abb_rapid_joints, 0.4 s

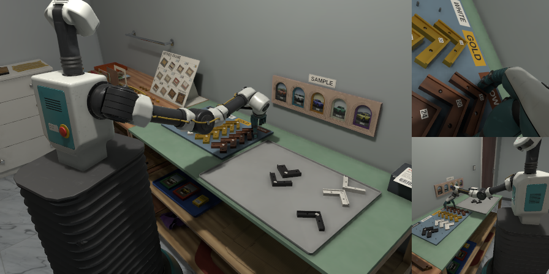R joints 61 18 42 35 -69 -43, 690 -355 31, 2 1 -100, 90 44 2, 85, tips 16 -4 124, 24 96 125, 7 96 125, -10 40 60, -22 40 55. Torso joints 267. Base. Camera -583 -912 754, 73 49 -47, 53 -85 -6
MoveAbsJ [60.6,17.8,42.3,34.9,-68.8,-42.6], vmax, fine, tool0;
g_MoveTo 85.1;
Set_thumb [15.6,-4.2,124.3];
Set_index [23.9,95.9,125.4];
Set_middle [6.6,96.0,125.1];
Set_ring [-9.8,39.8,59.9];
Set_little [-21.7,40.4,54.5];
Set_torso [267.5];
Set_base [0.0,0.0,0.0];

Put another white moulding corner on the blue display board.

MoveAbsJ [60.5,18.3,47.6,34.4,-73.1,-39.8], vmax, fine, tool0;
g_MoveTo 83.6;
Set_thumb [14.6,-2.2,124.3];
Set_middle [6.5,96.4,125.1];
Set_ring [-9.8,40.3,63.6];
Set_little [-20.7,38.4,57.5];
